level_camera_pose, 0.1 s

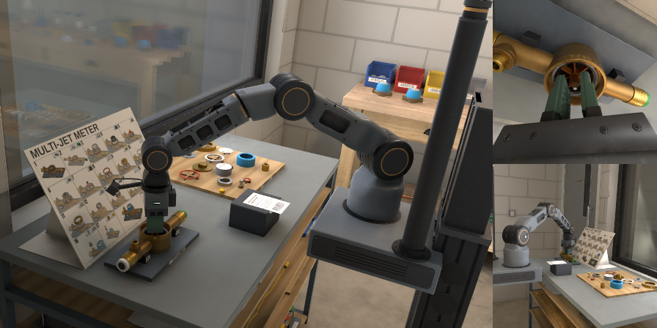R -166 619 1044, 0 100 1, -23 -1 97, 17. Base. Camera 694, 4 38 92, 100 -10 0
R459655511500600501477499597017 B500500500

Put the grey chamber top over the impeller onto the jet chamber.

R459649516499600502471498596017
